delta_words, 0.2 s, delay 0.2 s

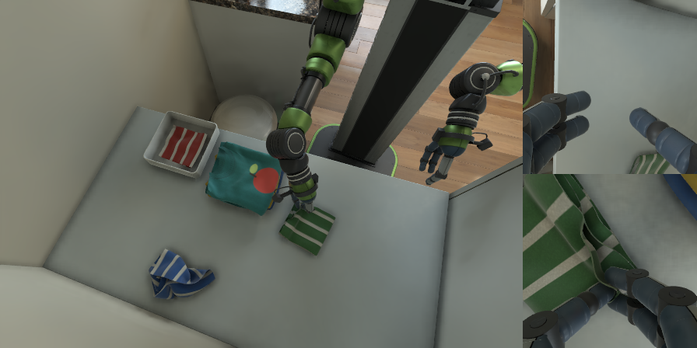R 83 800 222, 8 99 -15, -49 17 86, 0, tips 0 -4 146, 12 4 147, -12 4 147. L 414 704 276, -12 91 -41, -26 -42 -87, 33, tips 0 25 146, 12 -24 147, -12 -25 147. Base. Camera 831, -5 93 37, 100 5 0

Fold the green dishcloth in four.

R left 7 up 2 away 14 tipnear 15 cw 7 tipright 7t500530479i500475486m500475485 L right 0t500500500i500500500m500500500 B500500500
